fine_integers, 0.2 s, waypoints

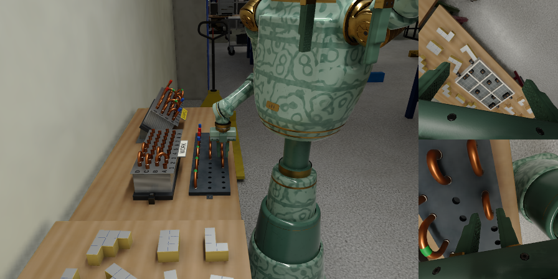R 145 -288 60, 0 0 -100, -84 54 0, 25. L 414 414 636, 0 0 -100, -1 100 0, 110. Base. Camera 848 739 727, -47 -77 -43, -85 53 -2
14484,-28840,5977,-15009,27594,-68,2479,41369,41365,63635,-164,31374,29,11000,0,0,0

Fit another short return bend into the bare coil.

14494,-28840,4679,-15012,27596,-58,2259,41386,41357,63630,-164,31377,28,11000,-1,0,0
